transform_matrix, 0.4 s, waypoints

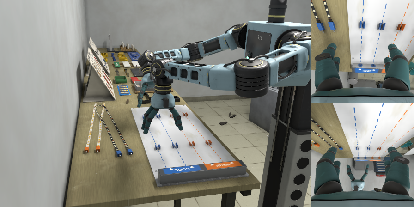R 525 -104 130, -9 64 -77, -99 -13 0, 112, tips 19 -66 131, 19 66 131, -19 66 131, -19 -66 131. L 523 145 120, 0 0 -100, -99 -13 0, 112, tips 19 66 131, 19 -66 131, -19 -66 131, -19 66 131. Base. Camera 667 1068 542, -12 -94 -33, -99 12 1
right matrix: 0.099 -0.991 -0.085 0.525 -0.760 -0.131 0.636 -0.104 -0.642 0.002 -0.767 0.130; gripper: 0.112; thumb: 0.019 -0.066 0.131; index: 0.019 0.066 0.131; middle: -0.019 0.066 0.131; ring: -0.019 -0.066 0.131
left matrix: 0.129 -0.992 0.001 0.523 -0.992 -0.129 0.004 0.145 -0.004 -0.001 -1.000 0.120; gripper: 0.112; thumb: 0.019 0.066 0.131; index: 0.019 -0.066 0.131; middle: -0.019 -0.066 0.131; ring: -0.019 0.066 0.131
base: 0.000 0.000 0.000

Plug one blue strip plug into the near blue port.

right matrix: 0.100 -0.991 -0.085 0.525 -0.761 -0.131 0.636 -0.104 -0.642 0.001 -0.767 0.130
left matrix: 0.124 -0.992 0.006 0.523 -0.992 -0.124 0.000 0.145 0.000 -0.006 -1.000 0.120
base: 0.049 -0.053 0.070
